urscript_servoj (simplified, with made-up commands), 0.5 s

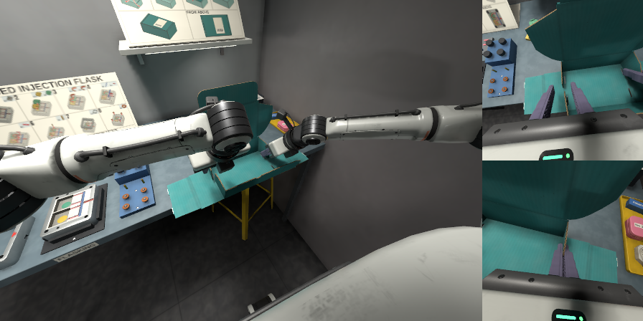R joints 100 68 -118 112 56 -41 49, 563 -307 821, 62 13 -77, 21 -98 1, 2. L joints 89 -3 -86 93 56 -100 98, 490 -80 905, 55 5 -83, 11 -99 1, 42. Torso joints 279. Base. Head -22 44. Camera 145 -31 1252, 67 -27 -69, -38 -93 0
right: servoj([1.7490, 1.1822, -2.0616, 1.9482, 0.9714, -0.7089, 0.8604])
right: rq_move(250)
left: servoj([1.5523, -0.0523, -1.5045, 1.6204, 0.9720, -1.7382, 1.7161])
left: rq_move(171)
set_torso([0.279])
set_base([0.000, 0.000, 0.0000])
set_head([-0.3892, 0.7664])

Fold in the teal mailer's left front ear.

right: servoj([1.7450, 1.1550, -2.0726, 1.9301, 0.9819, -0.7385, 0.8507])
right: rq_move(254)
left: servoj([1.5484, -0.0774, -1.5294, 1.6013, 0.9422, -1.7368, 1.7258])
left: rq_move(177)
set_base([0.000, 0.000, -0.0001])
